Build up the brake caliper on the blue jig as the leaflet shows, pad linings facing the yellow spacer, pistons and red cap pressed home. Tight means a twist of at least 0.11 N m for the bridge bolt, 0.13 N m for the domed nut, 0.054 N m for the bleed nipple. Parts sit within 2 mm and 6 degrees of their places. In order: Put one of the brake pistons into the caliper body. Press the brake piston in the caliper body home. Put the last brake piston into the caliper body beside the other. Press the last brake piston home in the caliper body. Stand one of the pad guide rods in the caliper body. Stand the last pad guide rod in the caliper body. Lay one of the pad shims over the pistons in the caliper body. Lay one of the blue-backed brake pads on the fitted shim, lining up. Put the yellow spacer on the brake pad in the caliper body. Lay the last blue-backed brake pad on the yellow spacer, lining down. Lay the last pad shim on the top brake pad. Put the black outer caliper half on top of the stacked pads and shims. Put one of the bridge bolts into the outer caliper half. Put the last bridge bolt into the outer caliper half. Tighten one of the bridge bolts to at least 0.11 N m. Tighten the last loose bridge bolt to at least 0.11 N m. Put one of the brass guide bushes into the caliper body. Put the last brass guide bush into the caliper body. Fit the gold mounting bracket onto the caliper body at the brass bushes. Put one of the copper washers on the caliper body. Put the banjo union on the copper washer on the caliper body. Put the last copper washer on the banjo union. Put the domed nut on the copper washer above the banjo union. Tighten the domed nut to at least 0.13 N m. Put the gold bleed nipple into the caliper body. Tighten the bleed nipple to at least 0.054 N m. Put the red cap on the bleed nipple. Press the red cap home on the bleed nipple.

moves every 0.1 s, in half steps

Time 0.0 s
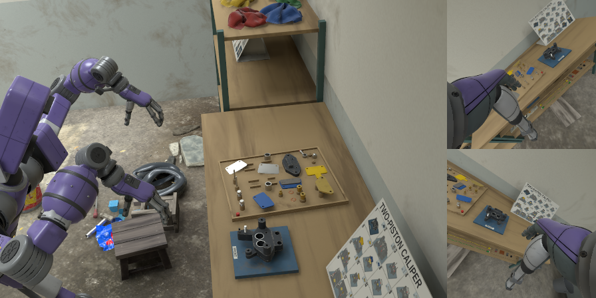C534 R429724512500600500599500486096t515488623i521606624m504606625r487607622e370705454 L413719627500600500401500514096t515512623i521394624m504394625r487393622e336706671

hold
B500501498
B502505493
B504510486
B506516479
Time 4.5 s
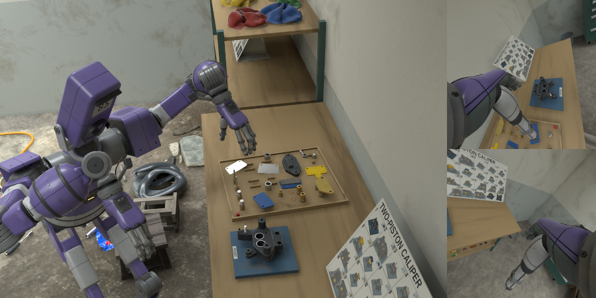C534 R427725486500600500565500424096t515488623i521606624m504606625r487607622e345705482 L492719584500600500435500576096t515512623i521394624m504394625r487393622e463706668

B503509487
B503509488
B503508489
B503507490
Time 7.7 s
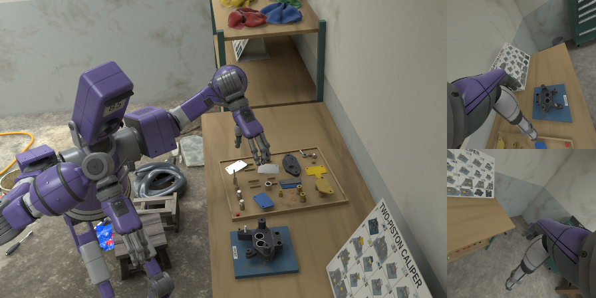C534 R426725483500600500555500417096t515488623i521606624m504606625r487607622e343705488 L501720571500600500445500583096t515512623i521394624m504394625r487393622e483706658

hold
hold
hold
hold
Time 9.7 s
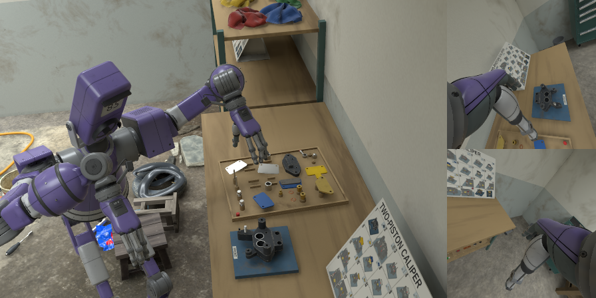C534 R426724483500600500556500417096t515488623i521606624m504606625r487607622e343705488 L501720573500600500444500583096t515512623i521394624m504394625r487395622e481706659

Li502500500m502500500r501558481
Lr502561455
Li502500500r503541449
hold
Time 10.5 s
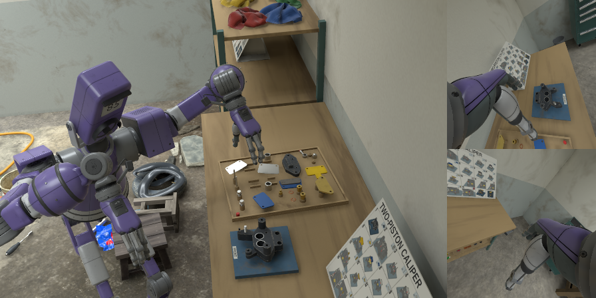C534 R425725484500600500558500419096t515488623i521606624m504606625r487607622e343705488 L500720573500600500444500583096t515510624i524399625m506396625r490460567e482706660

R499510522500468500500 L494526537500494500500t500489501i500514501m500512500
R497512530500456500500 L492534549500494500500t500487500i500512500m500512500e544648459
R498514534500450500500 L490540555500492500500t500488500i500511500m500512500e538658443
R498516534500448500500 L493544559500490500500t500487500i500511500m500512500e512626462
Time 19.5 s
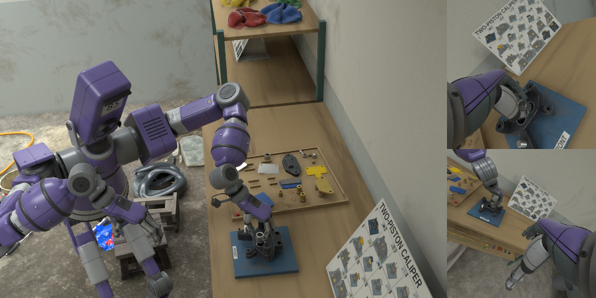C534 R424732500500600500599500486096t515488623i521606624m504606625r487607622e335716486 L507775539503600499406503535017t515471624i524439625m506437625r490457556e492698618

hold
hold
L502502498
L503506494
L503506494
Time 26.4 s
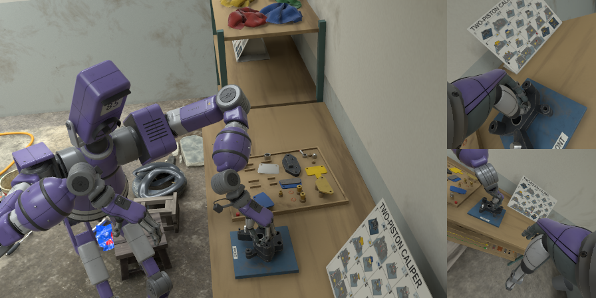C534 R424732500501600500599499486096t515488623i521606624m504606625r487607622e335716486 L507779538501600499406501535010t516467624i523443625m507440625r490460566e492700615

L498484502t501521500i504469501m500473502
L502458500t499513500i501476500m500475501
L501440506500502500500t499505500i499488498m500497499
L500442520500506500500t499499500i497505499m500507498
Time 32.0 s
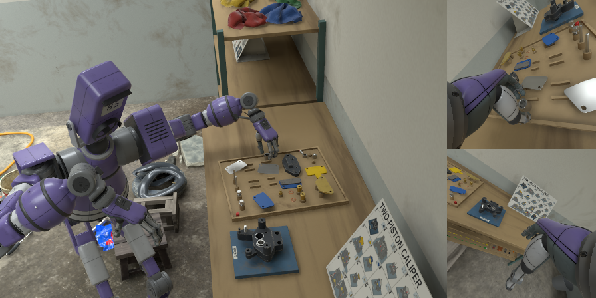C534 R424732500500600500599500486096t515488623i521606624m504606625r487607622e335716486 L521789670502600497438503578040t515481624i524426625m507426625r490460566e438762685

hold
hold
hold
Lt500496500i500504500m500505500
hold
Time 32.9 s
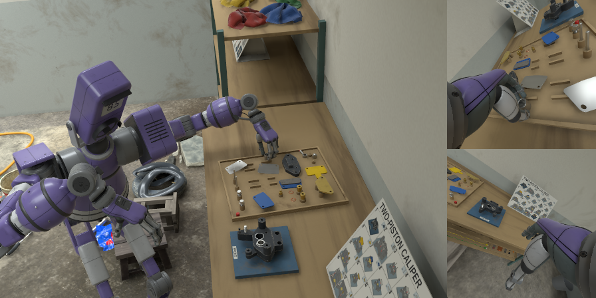C534 R424732500500600500599500486096t515488623i521606624m504606625r487607622e335716486 L521790670502600497438503578026t515475624i524433625m507434625r490460566e438762685

Lt500496500i500504500m500505500
Lt500496500i500504500m500505500
Lt500498500i500504500m500501500
Lt500501500i500504501
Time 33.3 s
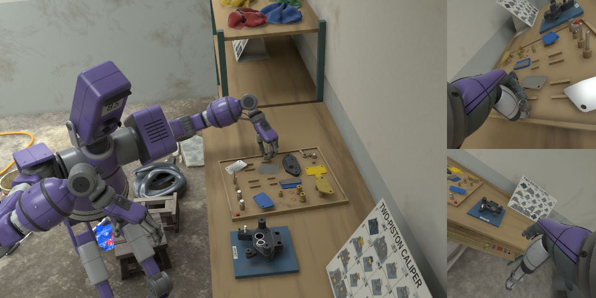C534 R424732500500600500599500486096t515488623i521606624m504606625r487607622e335716486 L521790670502600497438503578021t515473625i524437625m507437626r490460566e438762685

Li500504500
hold
Lt500491498i499502499m500504499r500500499
Lt501485496i499503498m499506497r500500497
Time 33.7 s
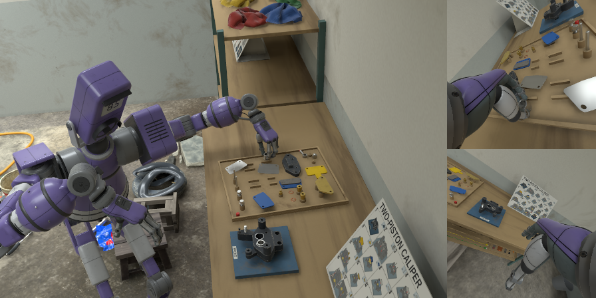C534 R424732500500600500599500486096t515488623i521606624m504606625r487607622e335716486 L521790670502600497438503578020t515473624i524439626m507438625r490460566e438762685

L500494500t501489498i499502499m500504499
L500486500t501490498i499504499m500505498r500500497
L500480500t501489498i499506499m500506498r500500497
L500476500t501488497i499507498m499507497
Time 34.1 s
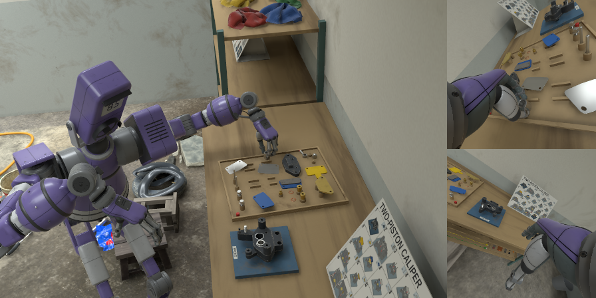C534 R424732500500600500599500486096t515488623i521606624m504606625r487607622e335716486 L521787670502600497438503578018t515471625i524438626m507438626r490459562e438762685

L500478500i499506498r500500497
L500486500r500500497
L500494500t501486496i499506498m500507497
Lt501484495i499507497r500499497
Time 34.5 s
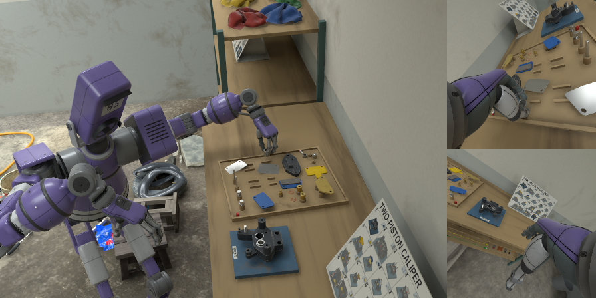C534 R424732500500600500599500486096t515488623i521606624m504606625r487607622e335716486 L521785670502600497438503578018t515471624i524439625m506438625r490459559e439760686

L500498500t501483495i499508498m500508497
hold
Li498508498r500499499
Li498508497
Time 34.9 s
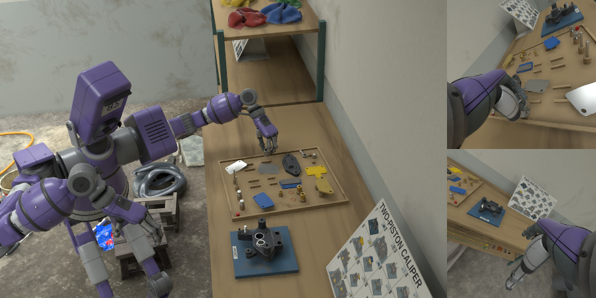C534 R424732500500600500599500486096t515488623i521606624m504606625r487607622e335716486 L521785670502600497438503578017t515471624i524439626m506438625r490458557e439760686

hold
hold
L499478494
L498458484500498500500
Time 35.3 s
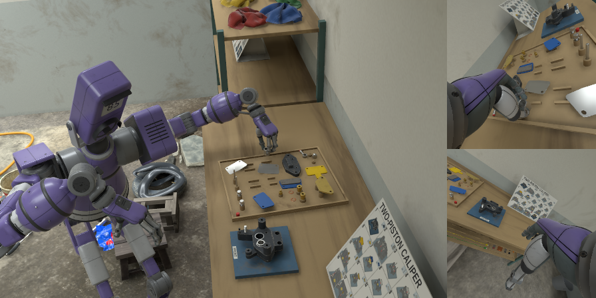C534 R424732500500600500599500486096t515488623i521606624m504606625r487607622e335716486 L521782669502600497438503578017t515471624i523439625m506438625r490458556e439760686

L496456462500492500500
L493466440500488500500
L490478417500484500500
L488484399498482500500
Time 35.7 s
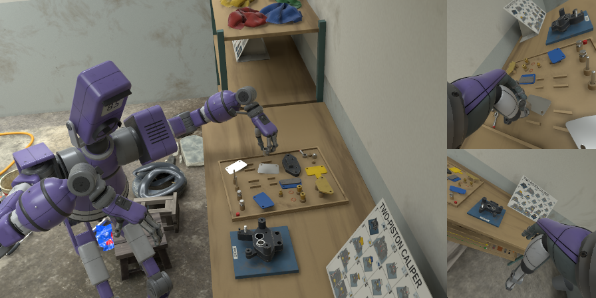C534 R424732500500600500599500486096t515488623i521606624m504606625r487607622e335716486 L519775656502600498431503572017t515471624i523439625m506438625r490458556e439759686

L487488387498480500500
L487486385498478500500
L487486385498478500500
L487486387498478500500
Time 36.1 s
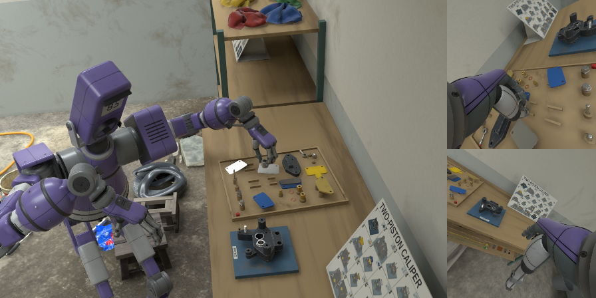C534 R424732500500600500599500486096t515488623i521606624m504606625r487607622e335716486 L517773632503600498421503561017t515471624i523439625m506438625r490458556e441760685

L487486385498478500500
L487488385498478500500t500484495r500499499
L487488387498480500500
L487486385498480500500
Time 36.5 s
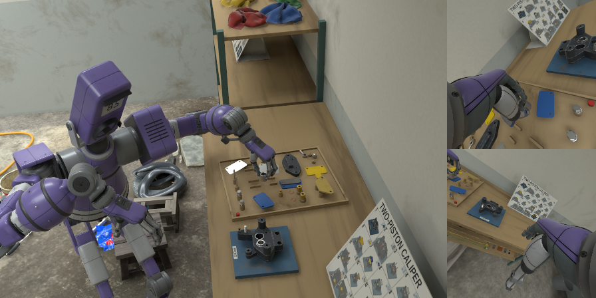C534 R424732500500600500599500486096t515488623i521606624m504606625r487607622e335716486 L514770608503600498413504549017t515471624i523439625m506438625r490457555e455755681

L487486387498478500500
L487488387500478500500
L487486387498478500500
L486486383498478500500
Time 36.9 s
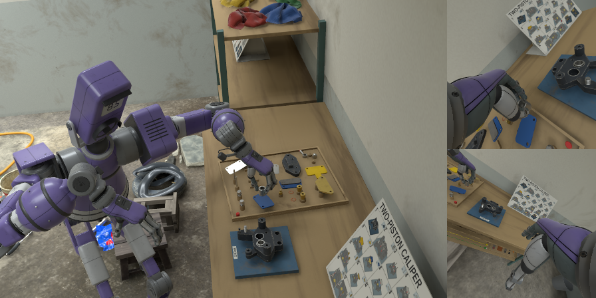C534 R424732500500600500599500486096t515488623i521606624m504606625r487607622e335716486 L511768585503600498406504534017t515471624i523439625m506438625r490457555e476741670

L487486387498478500500
L487486387498478500500
L485486389498480500500e556398373
L486492393498480500500e540422373
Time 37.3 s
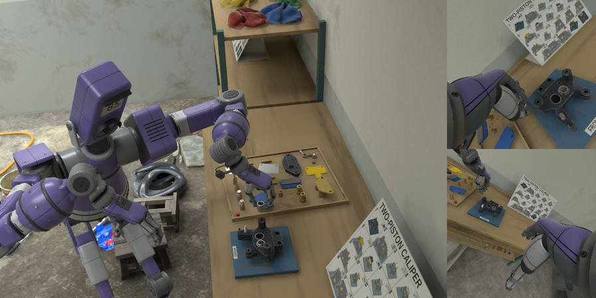C534 R424732500500600500599500486096t515488623i521606624m504606625r487607622e335716486 L509765562503600498402504520017t515471624i523439625m506438625r490457555e491719646

L487510403498482500500
L491532421498486500500
L494546448500492500500
L497548474500496500500
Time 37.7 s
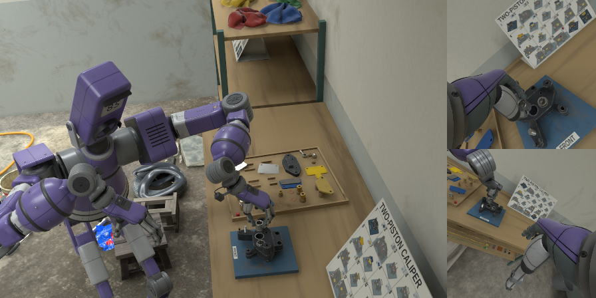C534 R424732499500600500599500486096t515488623i521606624m504606625r487607622e335716486 L507772547503600499401503511017t515471624i523439625m506438625r490457555e495711625

L499534492
L500518500t500489497i499506498m500507497
L500506502
L500502500
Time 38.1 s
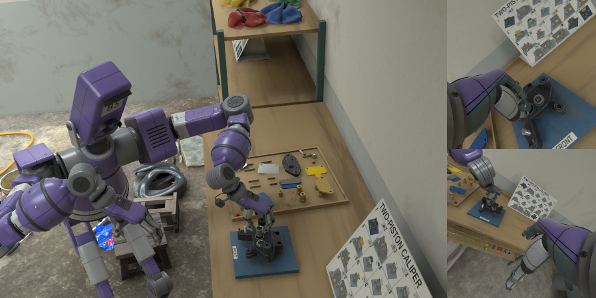C534 R424732500500600500599500486096t515488623i521606624m504606625r487607622e335716486 L507776547503600498401503511018t514471624i523439625m506438625r490457555e496712623

Lm500506498
hold
hold
L500502500
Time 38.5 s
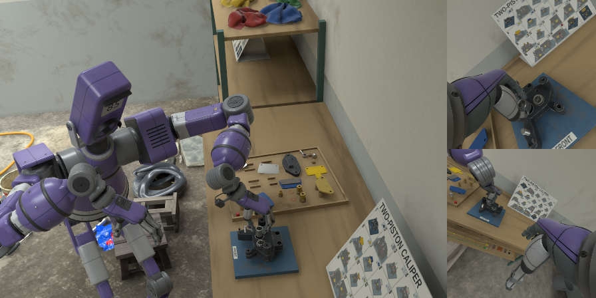C534 R424732500500600500599500486096t515488623i521606624m504606625r487607622e335716486 L507776547503600498401503511018t514471624i523439625m506438625r490457555e496712623

L500506500
L500508500
L500506500
L500506500
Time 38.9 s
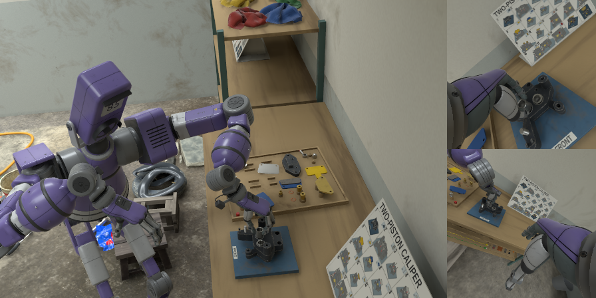C534 R424732500500600500599500486096t515488623i521606624m504606625r487607622e335716486 L507777547503600498401503511018t514471624i523439625m506438625r490457555e496712622

L500506500
L500504500
hold
L500502500
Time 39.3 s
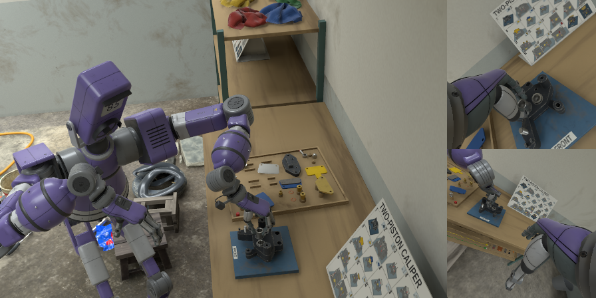C534 R424732500500600500599500486096t515488623i521606624m504606625r487607622e335716486 L507778547503600498401503511018t514471624i523439625m506438625r490457555e496713622

hold
hold
L500500500502500502500t502488497i500505499m500507497
L500506500
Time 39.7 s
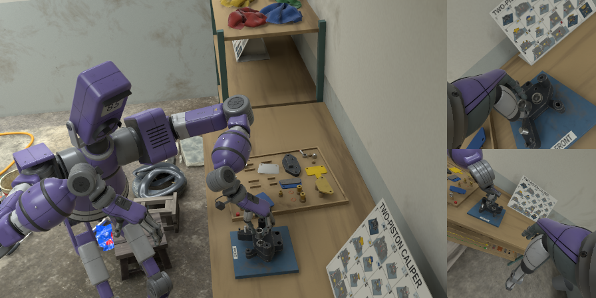C534 R424732500500600500599500486096t515488623i521606624m504606625r487607622e335716486 L507778547503600499401503511018t515471624i524439625m506438625r490457555e496713622

L500512498500500500500
L500514500
L500508500
L500502500
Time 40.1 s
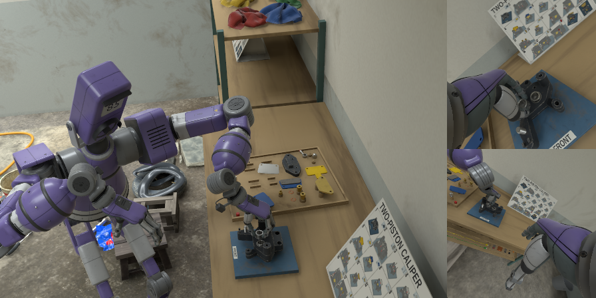C534 R424732500500600500599500486096t515488623i521606624m504606625r487607622e335716486 L507780547503600499401503511018t515471624i524439625m506438625r490457555e496713622

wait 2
Lt500494499i499503499m500503499
Lt500501500i500501500m500501500
L500494500i500499500m500499500
L498486500500500502500t500502500i500498500m500498500
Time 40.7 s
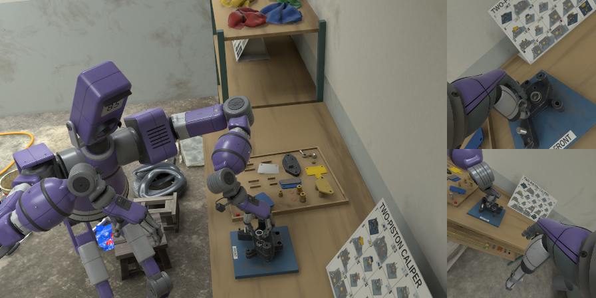C534 R424732500500600500599500486096t515488623i521606624m504606625r487607622e335716486 L507779547503600499401503511021t515473625i524438626m506437626r490457555e496713622

L498482500500500504500t500501500i500497500m500497500
L498484500t500502500i500497500m500497500
L500488500500500502500t500503500i500494500m500495500r500502504
L500492500t500501500r500503506
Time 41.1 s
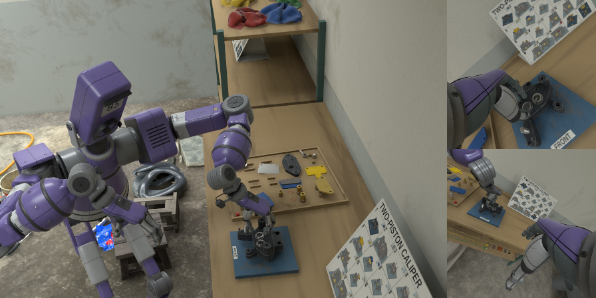C534 R424732500500600500599500486096t515488623i521606624m504606625r487607622e335716486 L506777547501600499401501511028t515476625i524433626m507433626r490458557e496712622

Lr500502508
hold
Lr500500504
Li499500500r500500503
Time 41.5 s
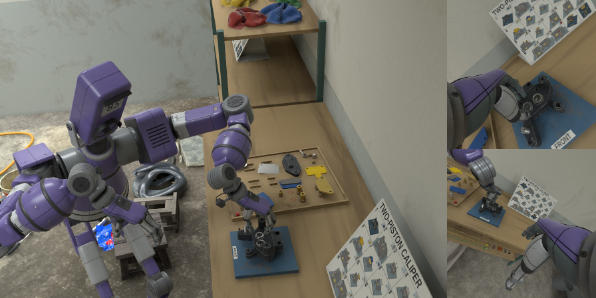C534 R424732500500600500599500486096t515488623i521606624m504606625r487607622e335716486 L506776547501600499401501511029t515475625i524431626m507431626r490459564e496712623

hold
hold
Lt500493500i500506500m500506500
Lt500489500i500511500m500511500
Lt501492498i500504499m500504499r500500499
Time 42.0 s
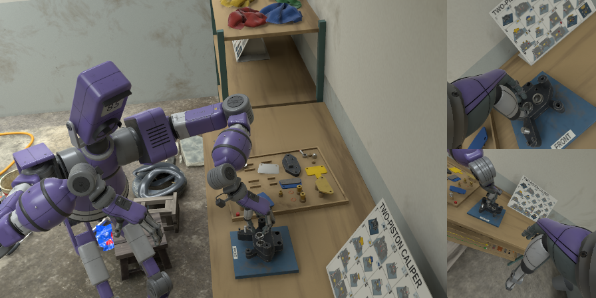C534 R424732500500600500599500486096t515488623i521606624m504606625r487607622e335716486 L506776547501600499401501511015t515468625i524438626m507438626r490459566e496712623

Lt500499500i500502500m500502500r500501500
Lt500497500i500503500m500503500
Lt501491498i499507499m499507498r500500499
Lt500499500i500502500m500502500r500500501
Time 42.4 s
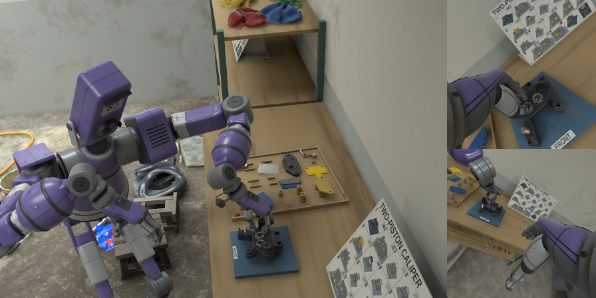C534 R424732500500600500599500486096t515488623i521606624m504606625r487607622e335716486 L506776547501600499401501511005t516462623i523443625m506442624r490460565e496712623

Lt500497499i500502499m500502499r500499500
L500504500502500502500t501491497i500505498m500505498r500500499
L500514498t500499500i500501500m500501500r500499500
L500520498502500502500t501492497i499504499m500504498r500500498
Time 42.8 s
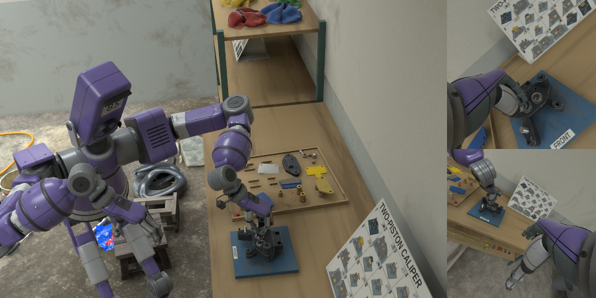C534 R424732500500600500599500486096t515488623i521606624m504606625r487607622e335716486 L506778547500600500401500511000t516458622i523445624m506445624r490459565e496712622

L500520500t499507503i500497502m500497502r500500501
L500518500t499506502
L498520502
L498526502t499507502i502495502
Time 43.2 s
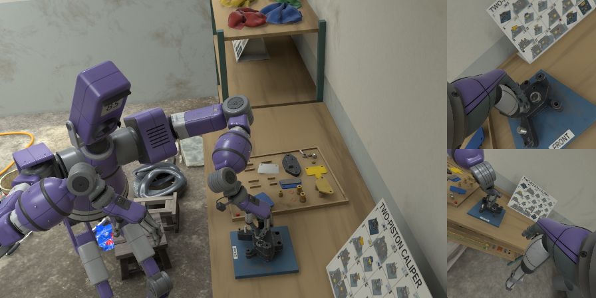C534 R424732500501600500599499486096t515488623i521606624m504606625r487607622e335716486 L507779546500600500401500511000t515459623i522447624m506445624r490460566e496712621

L498530502t499507502i502494502m500497502
L498532504t499508502i502493502m500496502
Lt499509503i502492502
Lt499511503i502491502m501496502
Lt500512503i502491502m501495502
L500532502t500513504i502491503m501495503
Lt499515504i502490503
Lt499516504
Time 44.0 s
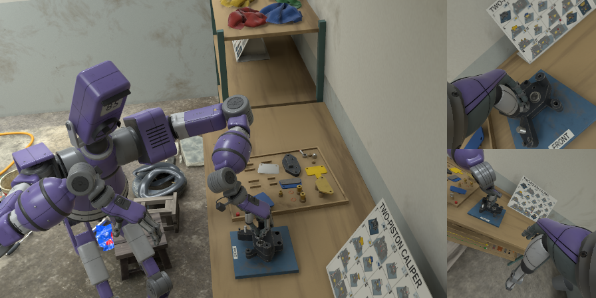C534 R424732500501600500599499486096t515488623i521606624m504606625r487607622e335716486 L506779546500600499401501511000t515459623i523444624m506444624r490460566e496713621

Lt500517504i502490503m501494503
Lt500518504i502489503
L500522504t500525503i502483503m501487503
L500500504t500534502i502475502m500480503
L498480502t500535501i501480501m500478502e498496504
L500458500t500510499i499499498m500480501e499494510
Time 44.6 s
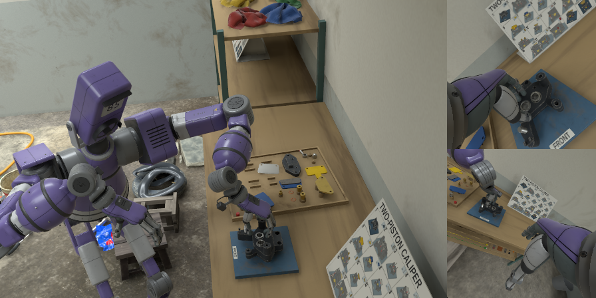C534 R424732499500600500599500486096t515488623i521606624m504606625r487607622e335717486 L506778546499600501401499511047t515487626i525423627m507428627r490460566e496712622

L500456500t500491499i499508499m500500499e497488506
Lt500485500i499508499m500508499e498492502
L500496500
hold
